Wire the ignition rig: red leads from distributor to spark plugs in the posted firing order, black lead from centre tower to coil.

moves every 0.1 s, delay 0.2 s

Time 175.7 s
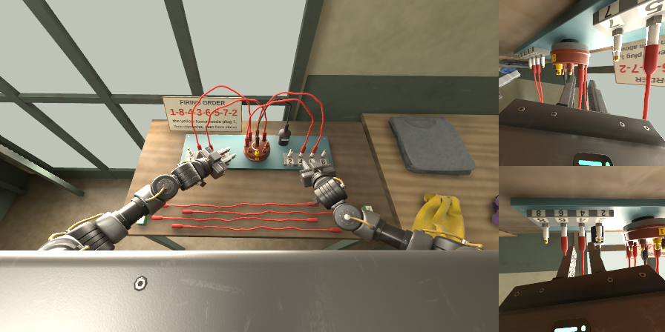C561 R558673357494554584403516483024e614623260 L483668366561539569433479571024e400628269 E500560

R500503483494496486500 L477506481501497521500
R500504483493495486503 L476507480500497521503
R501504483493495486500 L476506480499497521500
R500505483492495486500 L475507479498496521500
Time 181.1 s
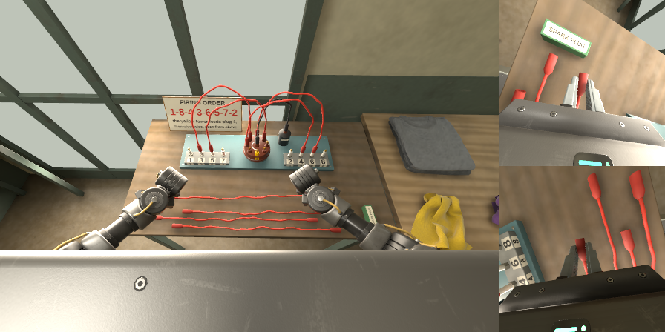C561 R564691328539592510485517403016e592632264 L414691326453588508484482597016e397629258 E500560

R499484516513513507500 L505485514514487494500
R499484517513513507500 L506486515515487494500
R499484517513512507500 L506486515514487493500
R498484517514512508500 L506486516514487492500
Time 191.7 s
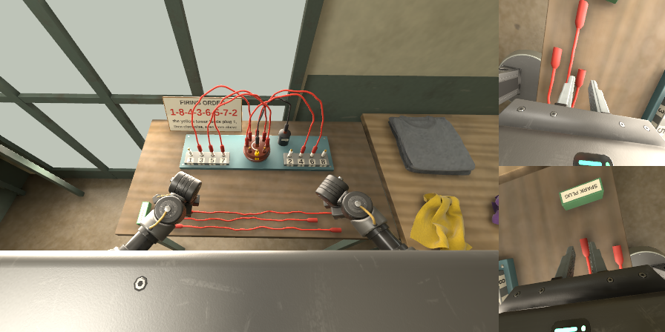C561 R589690313549587500499501400027e601632247 L439691315474597501501499600027e412636249 E500560

L500500500
hold
R500501500500500500494 L500501500500500500494
R501505500 L500505500
R501510500500501499500 L500510500500499500500
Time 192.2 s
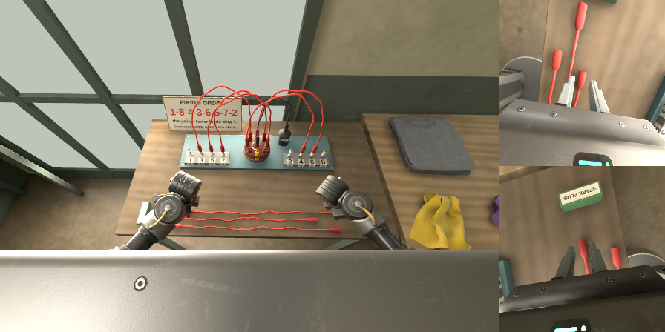C561 R590690313549587499499500400027e601632247 L439691315474597500502500600027e412636249 E500560

R501515501 L501516499
R501518501 L501518500
R501516500500501500500 L500516500
R500512500 L500512500
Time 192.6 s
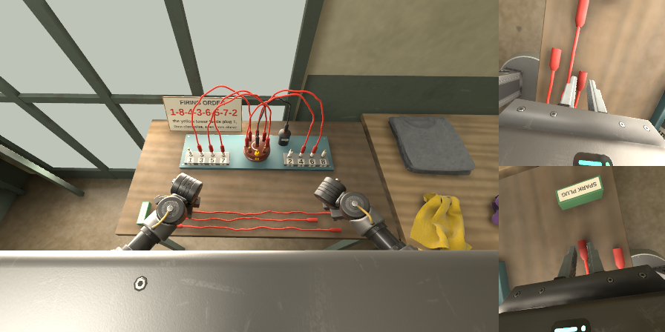C561 R590694313550586499498500400021e601632249 L439694315474597500501500600021e413636249 E500560

R499506500 L500507499
hold
hold
R500500500500500500479 L500500500500500500479
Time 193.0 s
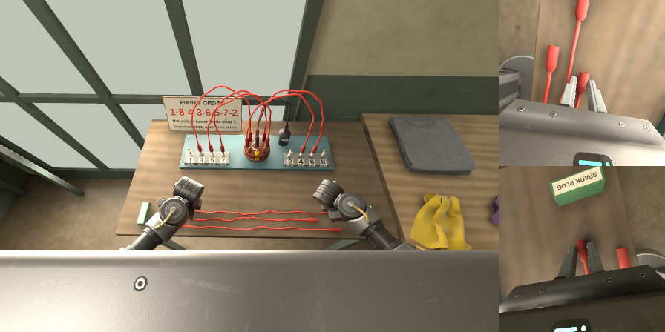C561 R590699313550586498497500400021e601631250 L439700315474597500501500600021e414637249 E500560

hold
hold
hold
hold
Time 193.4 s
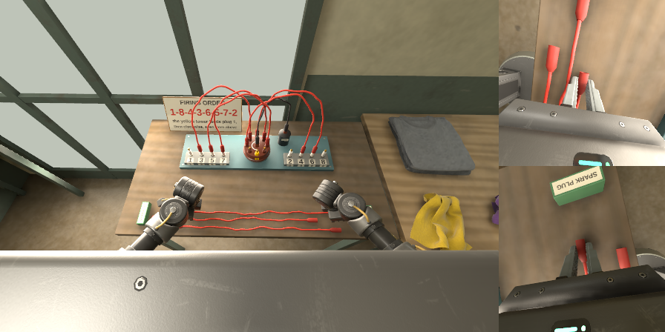C561 R590699313550586498497500400016e601631250 L439700315474597500501500600016e414637249 E500560

hold
R500496500501500500500 L500496501501499500500
R500493501502501501500 L500492502502499500500
R502488505505503501500 L502487505505496499500
R503486509509506501500 L504484507508493499500
R505485514513509502500 L506483511511490498500
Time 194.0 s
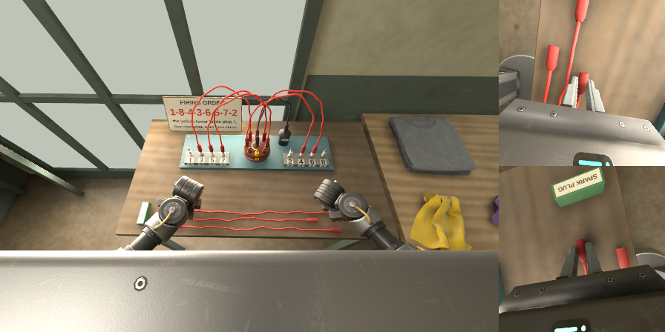C561 R590697313550587499496502400016e601631250 L439698315474597502500498600016e413636249 E500560

R506486517515511503500 L508483514513489497500
R507486519516512504500 L509483516514488496500
R506486519516512504500 L510482516514487495500
R506487519515512505500 L510482516514486494500
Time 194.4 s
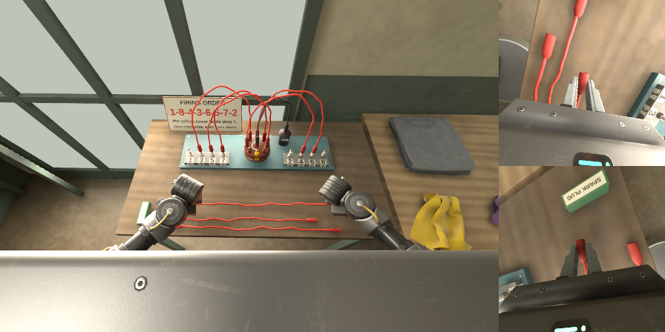C561 R592692318548587507485516402016e605630249 L441692319476596511488485598016e409635251 E500560

R505487519515512506500 L511482516513487494500
R505487519515512507500 L511483517513487493500
R504488519515512507500 L512483517513488493500
R504489519514512507500 L512483517513488492500
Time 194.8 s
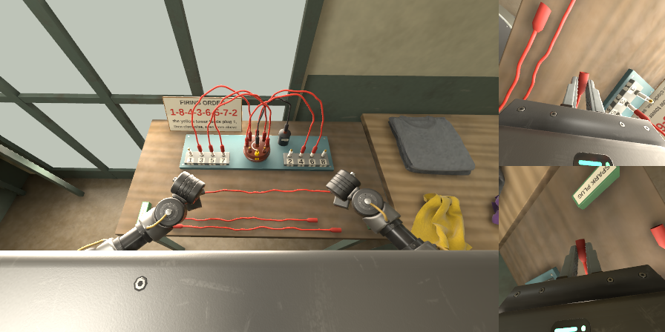C561 R594686327544588519466536413016e609627250 L446684327480594527467467589016e404633255 E500560

R503489519514512508500 L513484517512488492500
R503489519514512509500 L514485518512489491500
R502489518514512509500 L515484518513490490500
R502490518514511509500 L515484518513490489500
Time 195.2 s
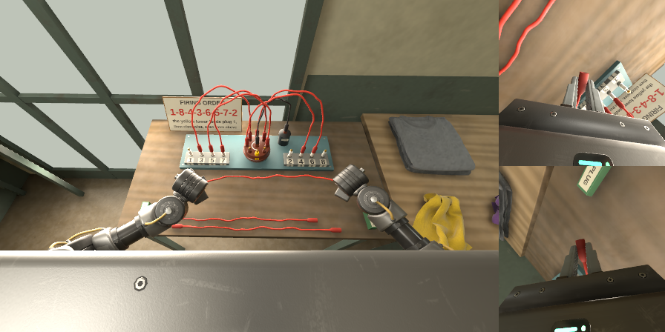C561 R596682333539587528450546427016e611626250 L450678332483591539451458577016e400629263 E500560

R501491517514511510500 L516485518513490489500
R500492516514510511500 L518486518513491488500
R499492513514510511500 L519487517513492488500
R498492510515509512500 L520488514513493487500e502487528
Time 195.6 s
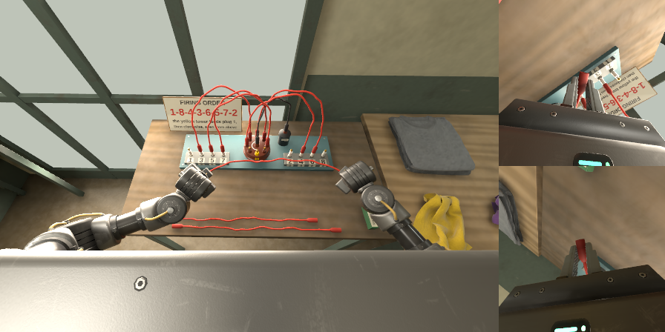C561 R596678341532585541431551448016e611627248 L457671341490583554433454558016e397625273 E500560

R496492507514508512500 L521489512513494486500e506487528
R494492504514507513500 L523490508513495485500
R493492503514507514500e478510477 L524490506513496485500
R492493504514506514500 L525491505512496485500e518501512
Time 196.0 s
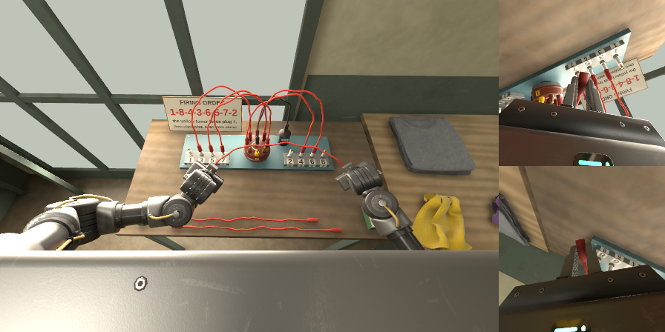C561 R595675345524581553418547467016e607629243 L465667346499573568420459543016e397619284 E500560

R491494506513505514500 L526492507513496485500e519506504
R490494510513503515500 L527493510513497484500e518509498
R489494513513503516500 L528495512512498484500e516509494
R488494516513502516500 L529495514512499484500e516509495
